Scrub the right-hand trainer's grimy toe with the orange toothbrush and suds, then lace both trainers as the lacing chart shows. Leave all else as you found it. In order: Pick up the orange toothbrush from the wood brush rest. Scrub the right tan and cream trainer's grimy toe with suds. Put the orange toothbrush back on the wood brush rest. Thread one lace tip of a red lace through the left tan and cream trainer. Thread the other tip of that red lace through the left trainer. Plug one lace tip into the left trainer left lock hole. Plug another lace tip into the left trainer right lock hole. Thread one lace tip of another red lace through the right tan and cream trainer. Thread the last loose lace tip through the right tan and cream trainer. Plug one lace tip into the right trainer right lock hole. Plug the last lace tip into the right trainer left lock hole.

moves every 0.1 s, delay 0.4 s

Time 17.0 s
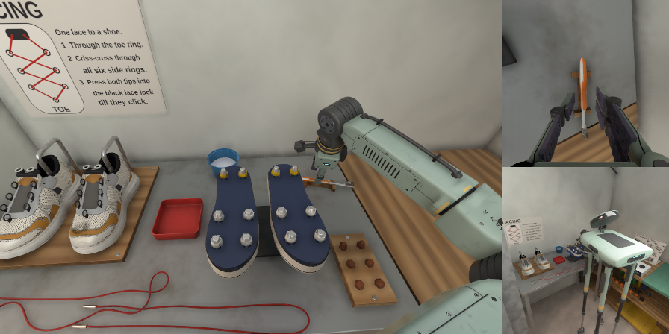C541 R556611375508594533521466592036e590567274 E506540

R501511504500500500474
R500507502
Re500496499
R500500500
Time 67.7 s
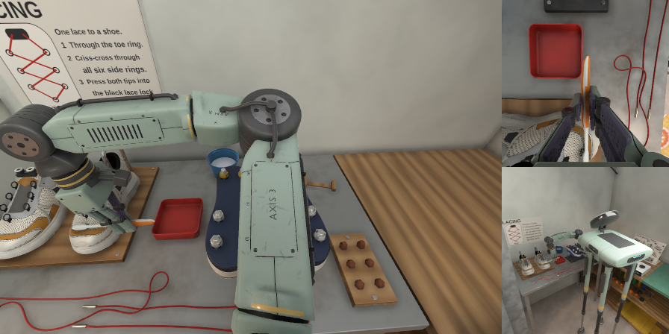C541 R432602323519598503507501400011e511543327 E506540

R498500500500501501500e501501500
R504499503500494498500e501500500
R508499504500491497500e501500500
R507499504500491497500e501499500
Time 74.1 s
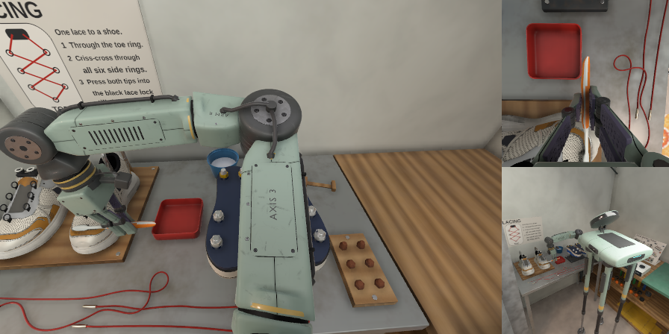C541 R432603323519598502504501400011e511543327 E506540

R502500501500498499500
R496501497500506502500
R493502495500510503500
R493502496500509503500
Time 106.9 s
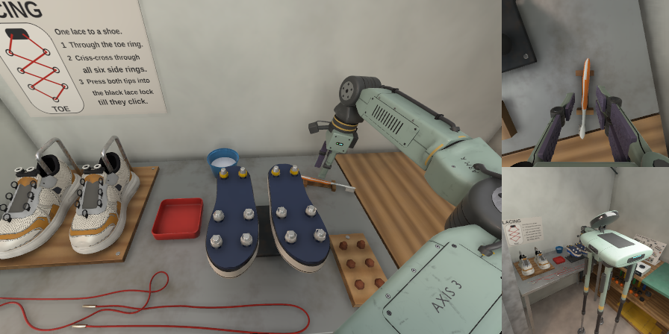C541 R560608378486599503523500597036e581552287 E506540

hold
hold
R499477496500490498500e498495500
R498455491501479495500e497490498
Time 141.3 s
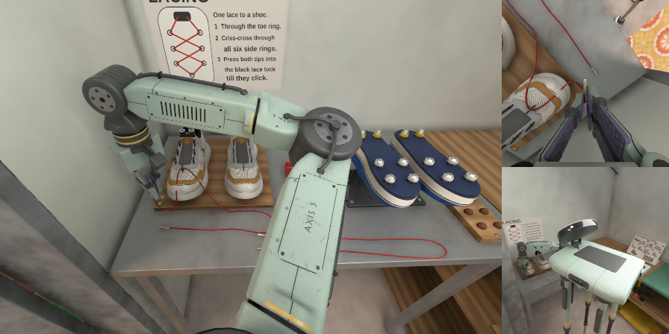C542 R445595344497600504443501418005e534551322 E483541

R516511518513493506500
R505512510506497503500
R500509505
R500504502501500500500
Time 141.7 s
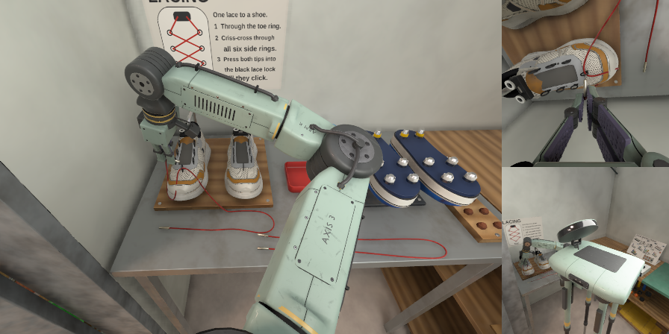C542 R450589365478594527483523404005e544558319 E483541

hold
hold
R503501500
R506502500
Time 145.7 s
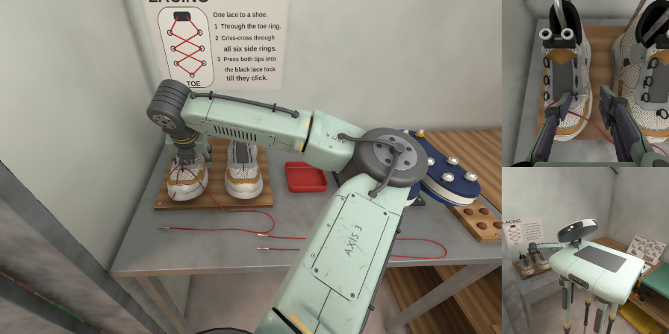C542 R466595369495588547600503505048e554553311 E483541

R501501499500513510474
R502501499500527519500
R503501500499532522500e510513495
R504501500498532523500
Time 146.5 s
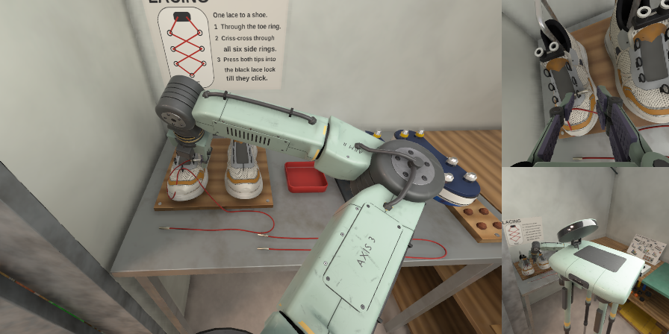C542 R467592367487586550593528476034e559557308 E483541

R504501500496531525500
R503501500496528523500e507517495
R502501500497517515500
R501500500499506505500
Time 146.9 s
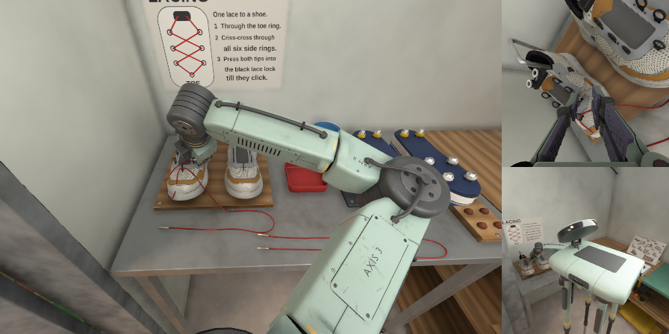C542 R468593367481583553559553439022e563563305 E483541

hold
hold
R500503503496497506495
R501505506491494512500
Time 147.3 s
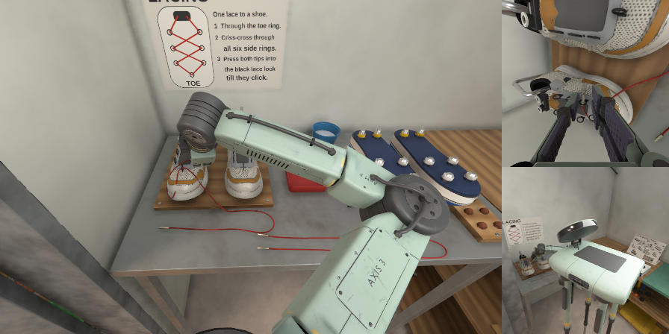C542 R470593367477579557514560421022e565571304 E483541

R503506507489493514500
R503505507490493514500
R502505507490493515500
R502506507491493514500
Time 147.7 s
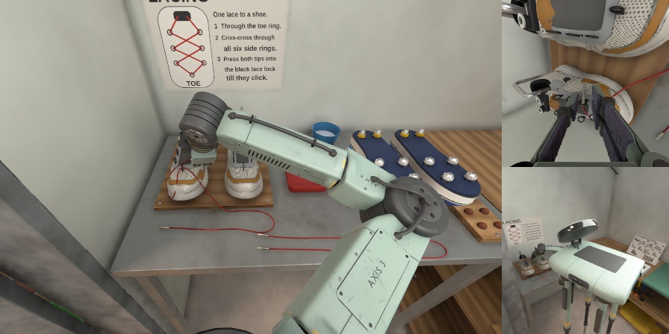C542 R470593367474579555512559420022e566573303 E483541

R498507506494495509500
R495508504498498503483e498505501
R495506502e499500501
R499502501
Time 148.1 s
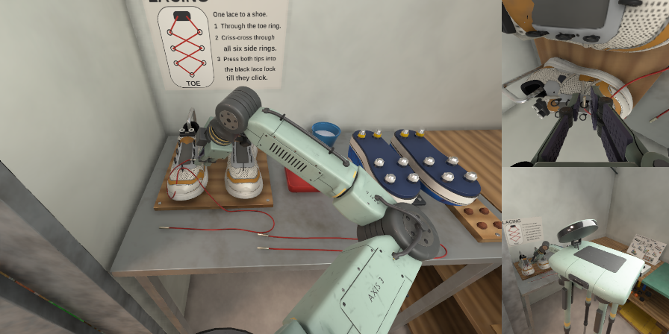C542 R471596370452579538509548413017e568586301 E483541

hold
hold
hold
hold
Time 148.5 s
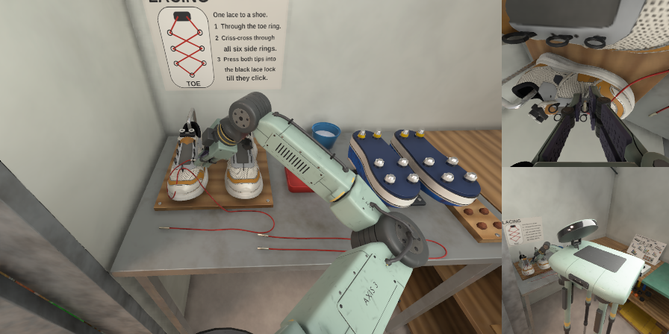C542 R470599372444577532509544411009e567591301 E483541

hold
Re502494499
Re505485497
Re509476494
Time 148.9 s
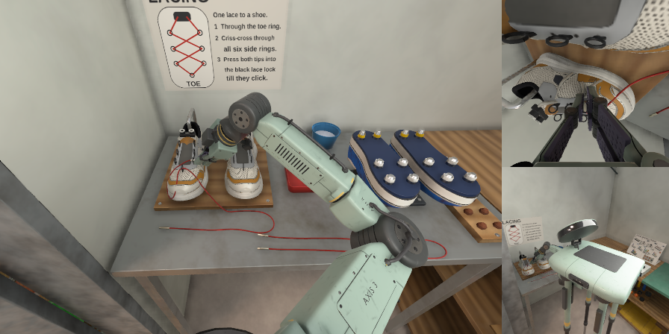C542 R470599372444577532509544411005e567591301 E483541

Re507480495
hold
hold
hold
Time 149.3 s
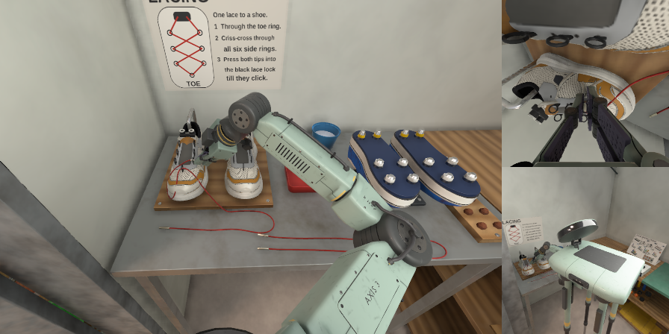C542 R470599372444577532509544411005e568588300 E483541

R503500500
R505499500
R507499500500501500500
R506499499498503499500
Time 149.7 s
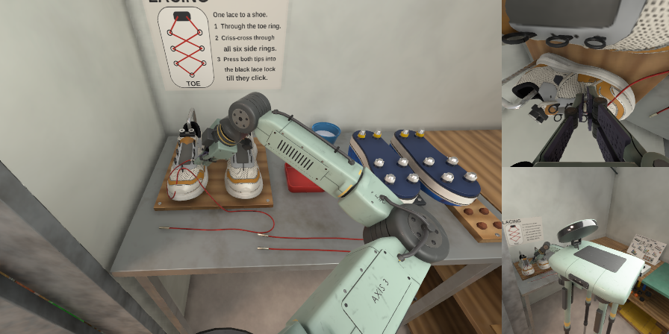C542 R470599372444577532509544411005e569583299 E483541

R504498495490513491500
R502497491483524482500e482438520
R500496488481530477500e471429525
R501495487483533476500e460433526
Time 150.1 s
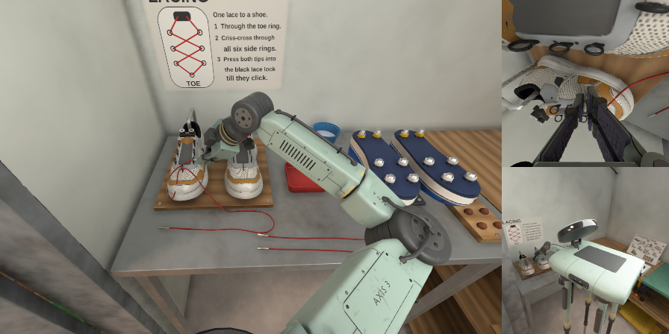C542 R471598372444577532509544411005e570583298 E483541

R505496485486534476500e458442521
R511498480489533479500e465456513
R524502471491525488500e495478495
R537507464492516499500e526499477
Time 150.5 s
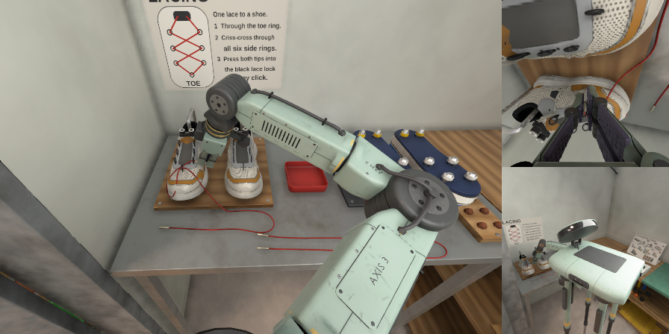C542 R473597369471592528488525404005e564563304 E483541

R543510461492511505500e542512466
R544511460492509506500e544516460
R540512462492507506500e539516459
R538512463494506505500
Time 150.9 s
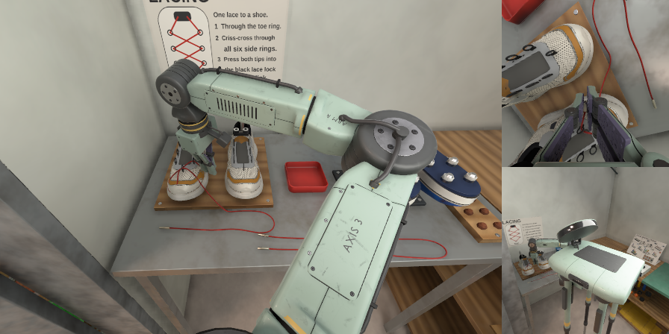C542 R478597360509598515452518414005e553545309 E483541

R532510468496504503500
R525509473497503502500
R522510476498502501500e517509469
R521509476499501500500e515507469
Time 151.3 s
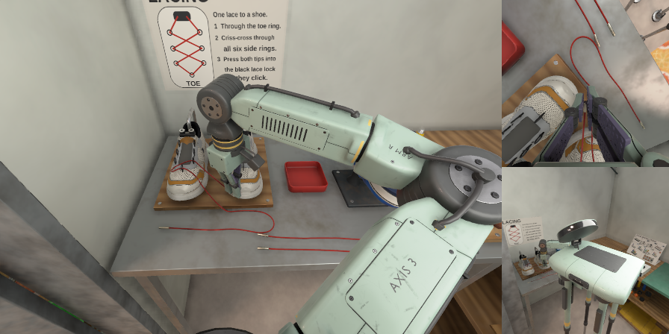C542 R496601343503600504439505421005e570550292 E483541

R522509475500501500500e514508466
R522509475499502500500
R523510475499502500500
R522510475499502499500
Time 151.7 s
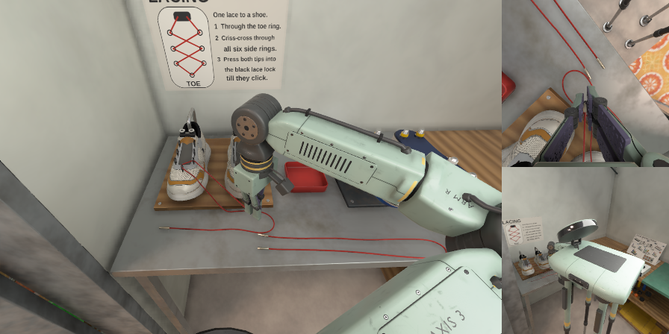C542 R508606331500600500435500424005e580556277 E483541

R521510476499502499500
R522510476499502500500e507510460
R522509475499502500500e505510458
R517508478500503500500e502508464
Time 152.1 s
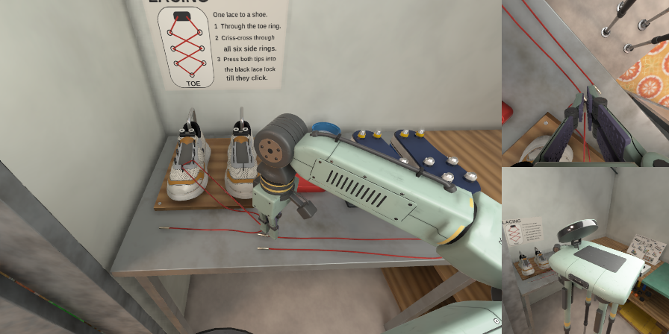C542 R517610320499600500433500426005e586560262 E483541

R494504495500507499500
R469500513500513499500
R455498522500515500500
R453497523500516501500
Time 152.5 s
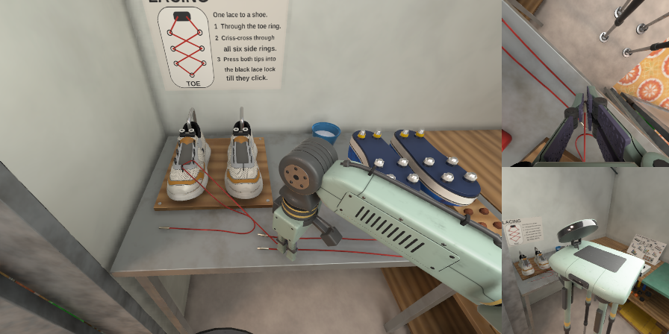C542 R527614310499600500431499428005e589565245 E483541

R453496523500516501500e481477559
R454497522500516501500e476477555
R456498520501516501500
R460500514501515501500
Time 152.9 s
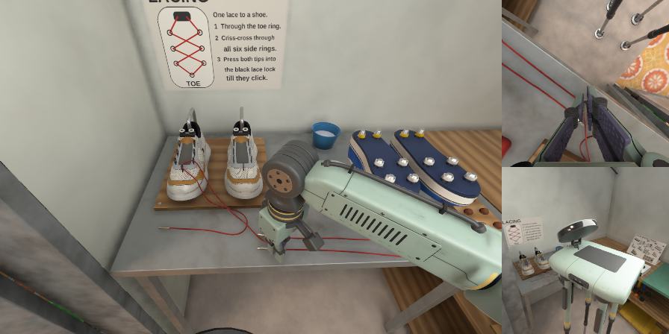C542 R520615311501600500422500438005e587561255 E483541

R479504497501509501500
R498508481
R507510476
R507511480e509504484
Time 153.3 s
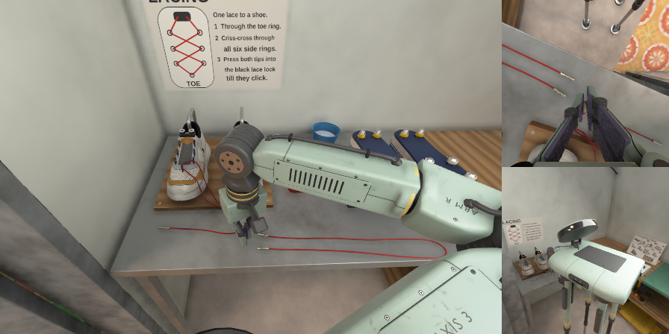C542 R498614321501600499408500461005e578552279 E483541

R504508488
R502502496
hold
R500500500
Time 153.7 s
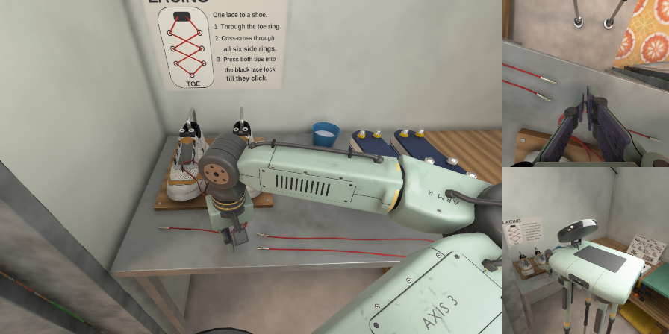C542 R494616316500600501405500468005e577552281 E483541

R499500500500500500510
R500500500500500500506
R500500500
hold
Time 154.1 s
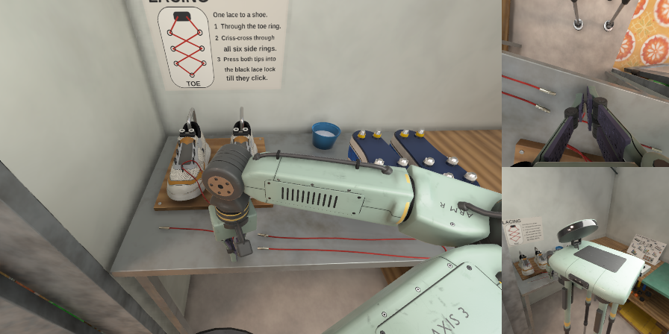C542 R495618313500600500405500468005e579552278 E483541

R500499500500498500524
R500493501500490500500
R499487502500481500500
R499490503500469500500
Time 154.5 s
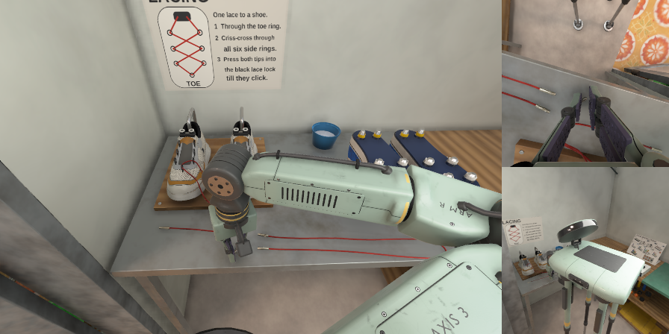C542 R495618313500600500405500468012e579552278 E483541

R499497504500460500500e498513509
R498501505500457499500e499515511
R499502505500456499500e499515510
R498502505500455500500e500518509
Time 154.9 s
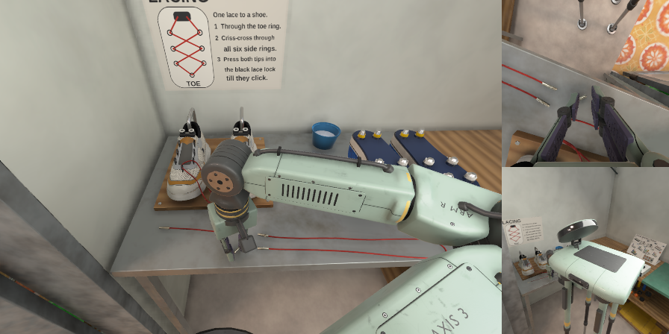C542 R495616313500600500409500459021e579553278 E483541

R499501504500455500500e499517508
R499501504500455500500e498516508
R498501504500455500500e497516509
R498501504500456500500e498515508
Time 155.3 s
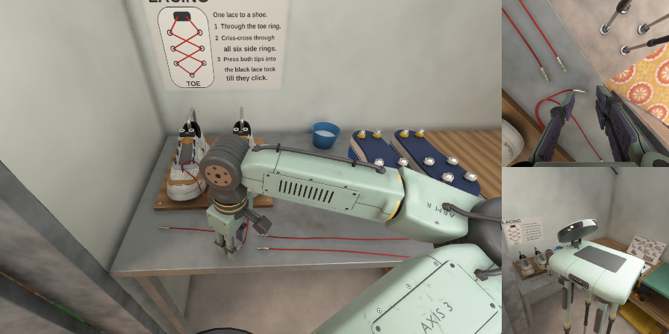C542 R494615315500600500446500416036e578559282 E483541

R499501505500457500500e498502504
R499501505500456500500e498494502
R498501504501456500500e498500503
R498502504501455500500e498508505
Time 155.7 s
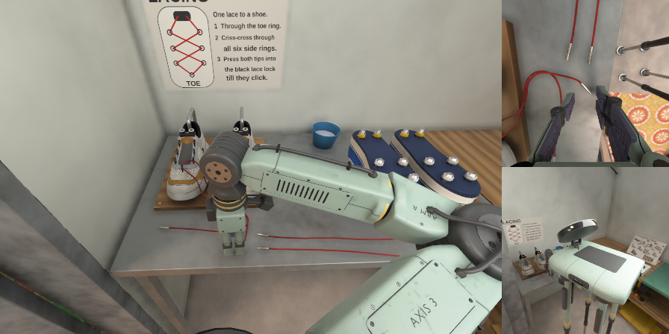C542 R494615317500600500519500402036e578567286 E483541

R499501504500456500500e499503503
R499501505500455500500e499494501
R498501505500455500500e499500503
R498501504500456500500e499510505
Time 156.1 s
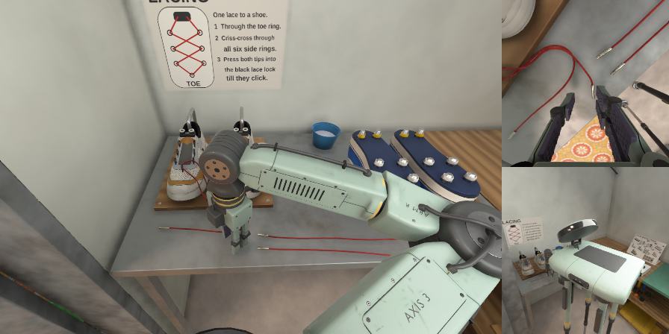C542 R493616319500600499569500428036e577568288 E483541

R499501504500460500500e499504503
R499501503500474500500e499495501
R500500501500490500500
hold
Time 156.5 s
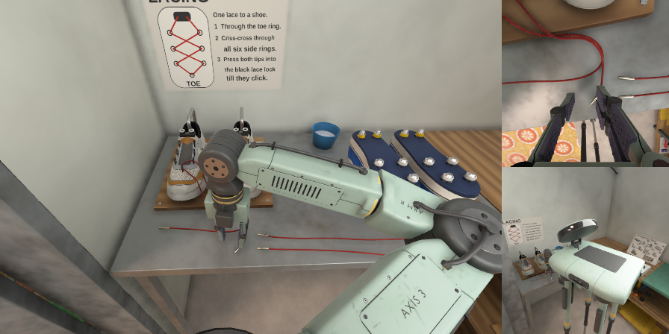C542 R492616321500600500600500494036e576568289 E483541

hold
R504500498500520500500
R509500497500539500500e507492487
R512500497500545500500e507488484
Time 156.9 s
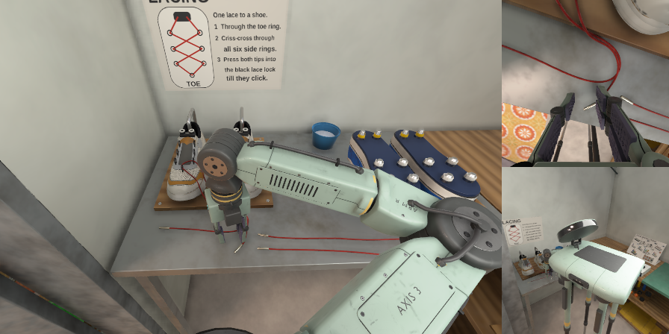C542 R492617322500600500595500533036e575569290 E483541

R512500497500546500500e507487483
R511500497500547500500e507487483
R510500497500544500500e505488485
R507500498500528500500
